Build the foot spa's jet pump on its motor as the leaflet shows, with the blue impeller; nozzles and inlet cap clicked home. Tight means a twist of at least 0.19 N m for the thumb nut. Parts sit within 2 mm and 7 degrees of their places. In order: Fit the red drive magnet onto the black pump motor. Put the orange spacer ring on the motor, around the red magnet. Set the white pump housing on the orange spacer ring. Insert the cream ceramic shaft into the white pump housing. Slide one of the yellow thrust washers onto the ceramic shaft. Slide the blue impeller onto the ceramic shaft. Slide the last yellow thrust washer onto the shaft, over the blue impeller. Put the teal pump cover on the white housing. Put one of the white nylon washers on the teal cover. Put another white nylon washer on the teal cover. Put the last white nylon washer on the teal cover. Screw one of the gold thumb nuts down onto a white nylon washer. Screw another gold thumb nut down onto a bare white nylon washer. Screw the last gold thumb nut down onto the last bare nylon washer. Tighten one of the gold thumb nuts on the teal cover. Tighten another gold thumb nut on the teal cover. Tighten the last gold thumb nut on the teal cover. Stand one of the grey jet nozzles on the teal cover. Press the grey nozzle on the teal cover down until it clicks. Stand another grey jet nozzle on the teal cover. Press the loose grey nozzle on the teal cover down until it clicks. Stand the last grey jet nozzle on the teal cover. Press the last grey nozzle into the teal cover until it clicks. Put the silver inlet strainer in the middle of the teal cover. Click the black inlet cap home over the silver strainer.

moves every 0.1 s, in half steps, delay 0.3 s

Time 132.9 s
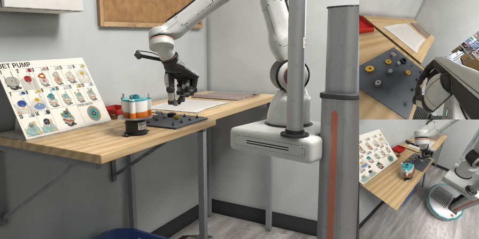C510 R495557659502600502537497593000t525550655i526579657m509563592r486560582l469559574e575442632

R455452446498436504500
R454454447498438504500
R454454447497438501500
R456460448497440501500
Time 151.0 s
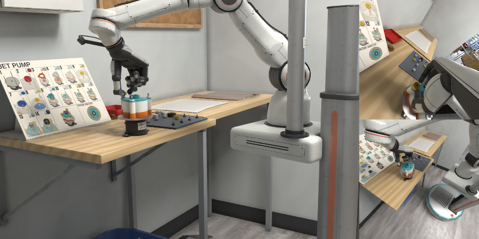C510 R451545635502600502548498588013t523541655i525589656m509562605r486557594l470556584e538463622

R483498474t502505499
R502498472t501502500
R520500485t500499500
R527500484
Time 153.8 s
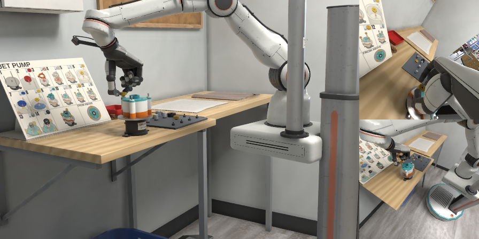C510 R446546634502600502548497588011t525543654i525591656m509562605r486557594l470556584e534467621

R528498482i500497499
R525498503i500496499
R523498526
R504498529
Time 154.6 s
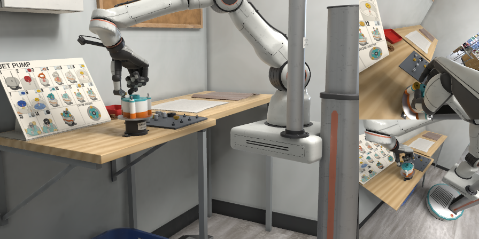C510 R451546635502600502548498588014t523540655i525590656m509562605r486557594l470556584e538463622

R481500474t502505499
R500500471
R520500485t500499500
R529498485t499499500i500497499
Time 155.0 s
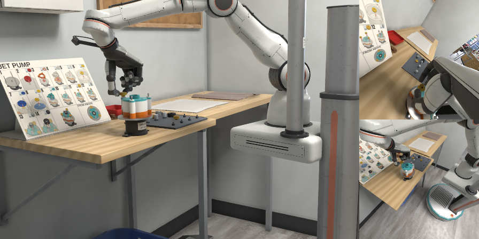C510 R446546634502600502548497588012t525543655i525591656m509562605r486557594l470556584e534467621

R528498482
R525498503i500496499
R522498528i500495499
R506498529i500498500
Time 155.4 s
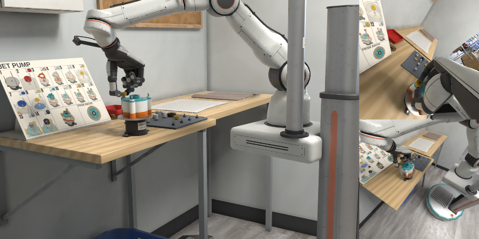C510 R450546631502600502548498588013t524543654i524593657m509562605r486557594l470556584e537464620

R486498516i500500501
R477498516i500501500
R479498517t503502500
R479498497t503504499
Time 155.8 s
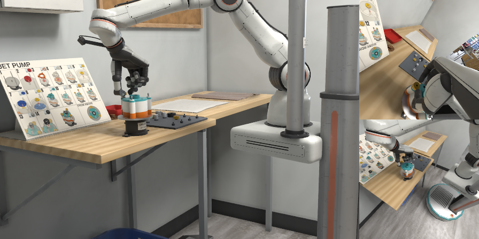C510 R451546635502600502548498588013t522541655i525590657m509562605r486557594l470556584e538463622

R483500474
R502500472
R518498484t499500500
R527498484
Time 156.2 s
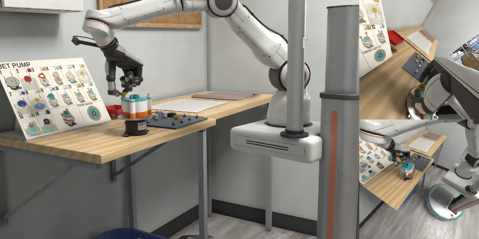C510 R446546634502600502548497588011t525543655i525590656m509562605r486557594l470556584e534467621

R527498480t500499500
R516498485t500499500i500496499
Ri500495499
hold
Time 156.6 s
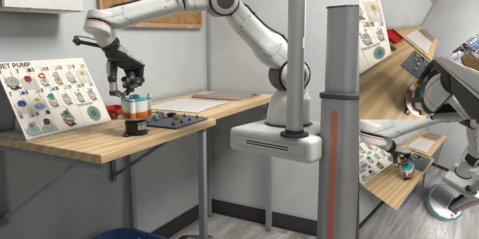C510 R450546631502600502548498588013t524543654i524593657m509562605r486557594l470556584e537464620

R503498499
R504498502i501495498
R512498517i501494498
R518498533
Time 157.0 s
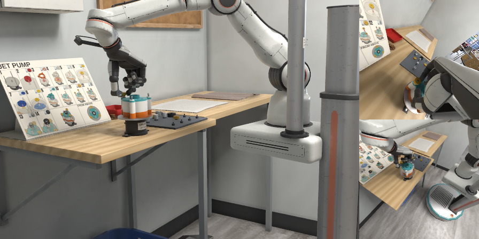C510 R451546630502600502548498588013t524543654i524593657m509562605r486557594l470556584e538464620

R504498529i500498499
R488498516i500502500
R479500517i499503501
R479500517t502503499
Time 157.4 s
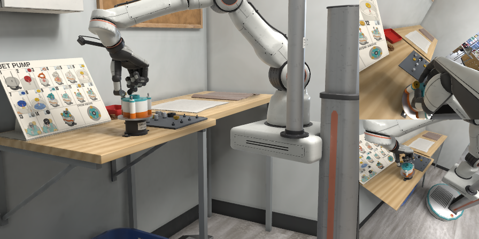C510 R452546634502600501548498588012t523541655i525587656m509562605r486557594l470556584e539462622

R479498497
R481498474t502505499
R500498471
R520500485t500500501
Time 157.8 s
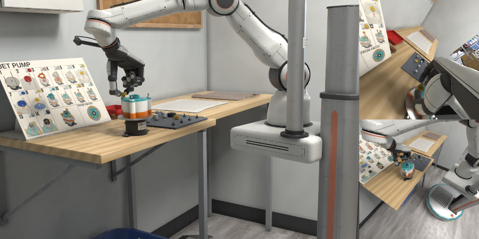C510 R447546636502600502548497588013t524542655i525590657m509562606r486557594l470556584e535466622

R529500485t499499500
R527498484i500497499
R525498503i501496499
R523498526
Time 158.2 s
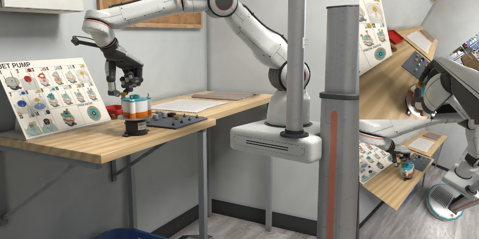C510 R449546632502600502548498588013t525543655i524593657m509562606r486557594l470556584e536465620

R504498529
R486498516i499500500
R479498517t502501500
R479498517t503502500i500501500
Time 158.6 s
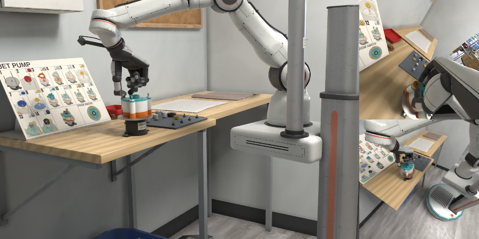C510 R452546634502600501548498588013t523542655i525590656m509562605r486557594l470556584e539462622

R479498497t503504499
R481500474t502505499
R499500473
R520500485t499500500
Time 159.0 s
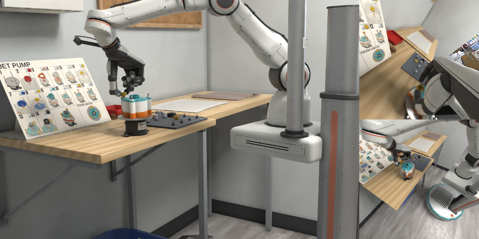C510 R447546636502600502548497588013t524542655i525590656m509562605r486557594l470556584e535466622

R529498485t499499500
R528498482i500497499
R525498503i500496499
R523498526i500496499
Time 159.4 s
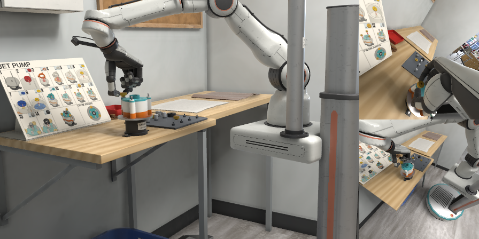C510 R449546632502600502548498588013t524544654i525593657m509562605r486557594l470556584e536465620

R506498529
R485498517i500501500
R477498516i500501500
R479498517t503502499
